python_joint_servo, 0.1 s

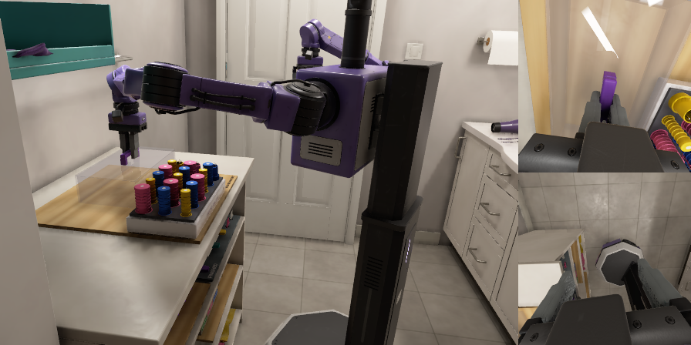R joints 157 89 53 124 46 151 -148, 353 -372 1062, 0 0 -100, -83 -55 0, 94. L joints 104 46 71 77 -47 -101 -5, 592 296 912, 0 0 -100, -91 -42 0, 15. Torso joints 692. Camera -314 1008 1266, 50 -79 -34, -84 -55 4
right.servo_j([2.732, 1.556, 0.928, 2.156, 0.795, 2.635, -2.585])
right.gripper.move(0.094)
left.servo_j([1.812, 0.799, 1.242, 1.349, -0.827, -1.756, -0.088])
left.gripper.move(0.015)
torso.move(0.692)

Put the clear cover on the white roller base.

right.servo_j([2.732, 1.557, 0.929, 2.156, 0.794, 2.636, -2.586])
left.servo_j([1.823, 0.800, 1.244, 1.351, -0.816, -1.771, -0.093])
left.gripper.move(0.010)
